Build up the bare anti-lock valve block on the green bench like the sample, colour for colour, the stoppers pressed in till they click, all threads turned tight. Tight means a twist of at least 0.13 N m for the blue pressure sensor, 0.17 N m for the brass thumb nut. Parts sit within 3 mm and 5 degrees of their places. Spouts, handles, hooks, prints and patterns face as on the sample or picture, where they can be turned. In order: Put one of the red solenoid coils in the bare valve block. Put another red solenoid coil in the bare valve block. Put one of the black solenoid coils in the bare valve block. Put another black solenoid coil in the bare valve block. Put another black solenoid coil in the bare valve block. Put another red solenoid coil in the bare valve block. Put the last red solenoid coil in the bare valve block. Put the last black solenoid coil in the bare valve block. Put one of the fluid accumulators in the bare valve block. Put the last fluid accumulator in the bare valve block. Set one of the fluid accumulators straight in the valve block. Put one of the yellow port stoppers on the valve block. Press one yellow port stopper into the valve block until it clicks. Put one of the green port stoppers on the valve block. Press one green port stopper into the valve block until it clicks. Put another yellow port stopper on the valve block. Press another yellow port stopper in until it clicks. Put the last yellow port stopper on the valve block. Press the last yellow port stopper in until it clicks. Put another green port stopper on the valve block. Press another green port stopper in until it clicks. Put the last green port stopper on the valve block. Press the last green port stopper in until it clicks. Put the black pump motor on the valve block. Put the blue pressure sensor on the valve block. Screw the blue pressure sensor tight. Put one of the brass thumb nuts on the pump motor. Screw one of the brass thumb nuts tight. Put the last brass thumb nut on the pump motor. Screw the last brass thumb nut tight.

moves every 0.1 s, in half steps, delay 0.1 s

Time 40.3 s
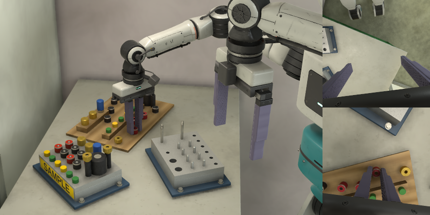C528 R481721617500600500424500435021e550639645 L540642477500600500541500409128e605588441

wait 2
R500482500
R502464499
R503444496
R506430490
R514418479
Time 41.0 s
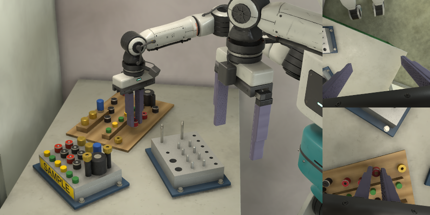C528 R482709616500600500424500435021e551638646 L540642477500600500541500409128e605588441

R522414465
R533422448
R542438434
R549458426
R554476419
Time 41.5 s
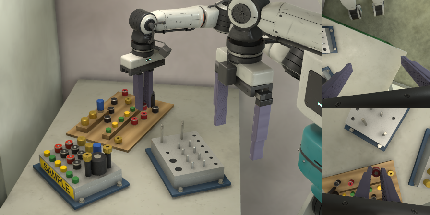C528 R492691601500600500424500435021e551635646 L540642477500600500541500409128e605588442

R557490415
R557498415
R557502412
R557502412
R557502412e474472469
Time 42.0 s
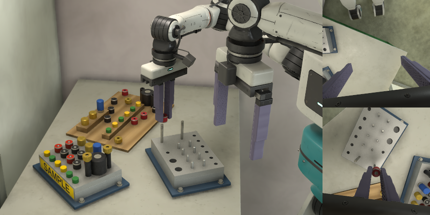C528 R507690578500600501424500435021e546631641 L540642477500600500541500409128e605588442

R557506415e472470465
R555512416e468472458
R552522420499502498500e466476453
R543536436
R530544454
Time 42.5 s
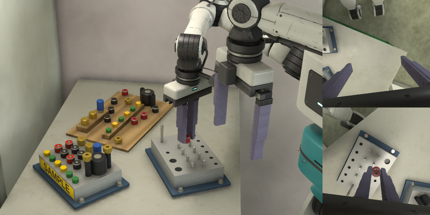C528 R522695556500600501424501436021e538624629 L540642477500600500541500409128e605588442

R515542474
R506534490
R502518499
R500506500
hold
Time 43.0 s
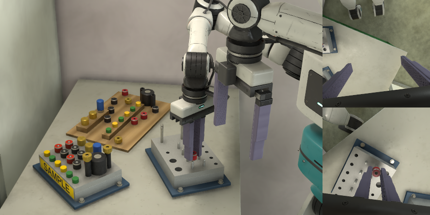C528 R524702553500600500424500436021e535626626 L540642477500600500541500409128e605588441

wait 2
R498502501
R498506501
R500510500
R500510500
R500510500
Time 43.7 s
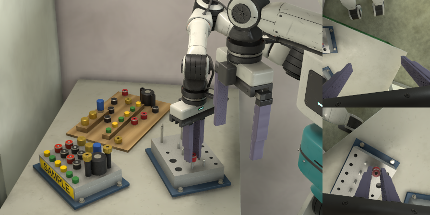C528 R524704553500600500424501436021e535627626 L540642477500600500541500409128e605588441

R500510500
R500510500
R500510500
R500510500
R500510500
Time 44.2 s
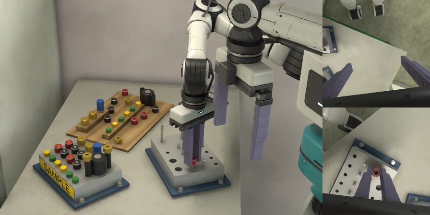C528 R524707553500600500424501436021e535628626 L540642477500600500541500409128e605588441

R500510500
R500510500
R500508500
R500508500
R500506500
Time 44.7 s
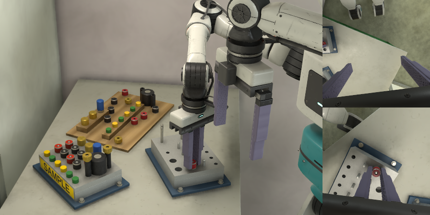C528 R524709553500600500424500436021e534629626 L540642477500600500541500409128e605588441

hold
hold
R500502500500500500510
R498500501500500500507
hold
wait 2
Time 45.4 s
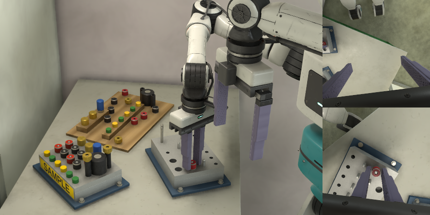C528 R524709553500600500424500436028e534629626 L540642477500600500541500409128e605588441

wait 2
R500482500
R501462502e507484505
R496444509500498500500e514476509
R487436523500494500500
R474440548500492500500
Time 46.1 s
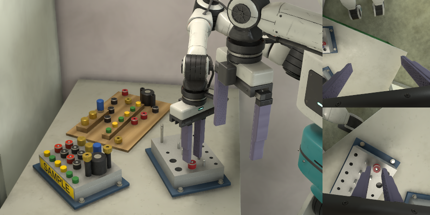C528 R523700554500600500424500435028e537625629 L540642477500600500541500409128e605588441

R461452571500492500504
R455468585500492500500
R451482590502492499500
R450494593503492501500
R450498593503492501500
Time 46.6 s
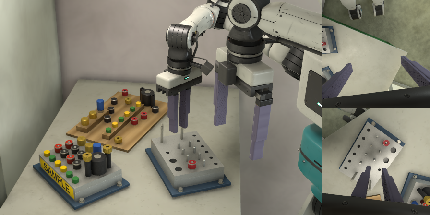C528 R511690575501600499430500429032e548632642 L540642477500600500541500409128e605588441

R450500593501492502500
R450500593501492502500
R450502593503490501500
R449502591503490501500
R449504591503492501500
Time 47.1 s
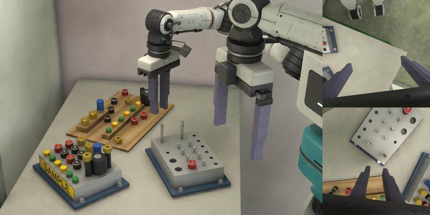C528 R498690600500600499436500423032e555638648 L540642477500600500541500409128e605588441

R449506591501492502500e509500504
R451518590501492502500
R451530585501492502500
R458554575503492501500
R466570559503492501500
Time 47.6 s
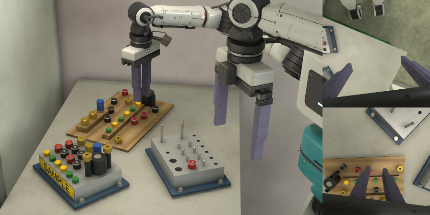C528 R485695625500600499442499419032e555639649 L540642477500600500541500409128e605588441

R476576540503492501500
R486572521501492502500
R492556506
R496538502501498502500
R500520500
